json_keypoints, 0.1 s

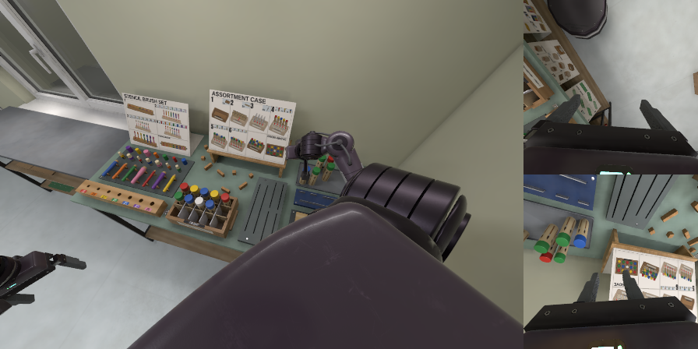R 397 -477 1071, 47 -32 -83, 58 82 1, 42. L 510 343 1067, 0 0 -100, 0 100 0, 110. Base. Head -41 54. Camera 110 -48 1633, 44 -38 -81, -65 -76 0
{"right": {"points": [341.0, -438.7, 1170.0, 378.9, -502.4, 1070.6, 414.8, -451.4, 1071.2]}, "left": {"points": [510.0, 342.8, 1187.1, 509.7, 407.6, 1067.0, 509.7, 277.6, 1067.2]}, "base": [0.0, 0.0, 0.000], "head": [-0.711, 0.948]}

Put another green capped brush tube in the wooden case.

{"right": {"points": [323.8, -484.1, 1170.4, 356.0, -551.2, 1071.3, 395.7, -503.2, 1071.3]}, "left": {"points": [509.9, 342.9, 1187.5, 509.7, 407.7, 1067.3, 509.8, 277.7, 1067.6]}, "base": [-0.1, -0.1, 0.000]}
